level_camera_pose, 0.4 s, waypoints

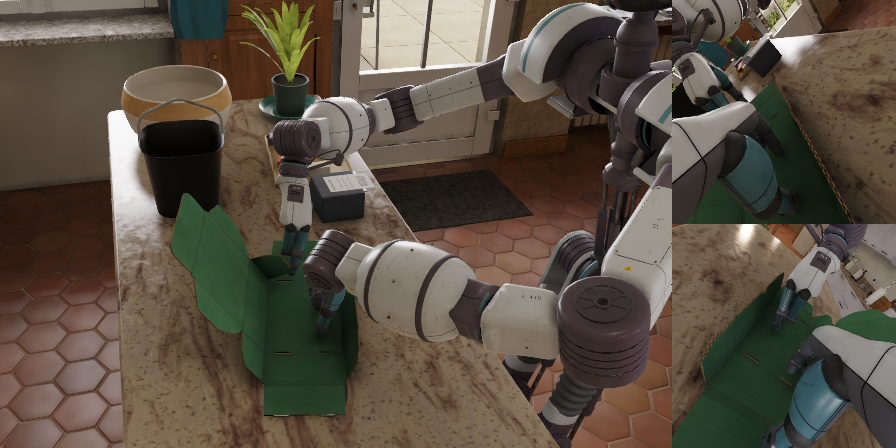R -64 895 1251, -11 99 1, 1 1 -100, 61, tips 21 3 153, 21 114 154, 9 54 93. L 0 915 1062, -16 99 0, 4 0 -100, 33, tips 20 -23 153, 21 -99 154, 9 -54 91. Base. Camera 938, 2 55 84, 100 -3 0
R484724563489599501501501400061t500500500i500500500m500500500 L500729516484599500504500400033t500500500i500500500m500500500 B500500500

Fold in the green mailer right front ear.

R482725571502600502501502400061i500499500 L500734515485599499504499400036t501504501i501502500m500500499
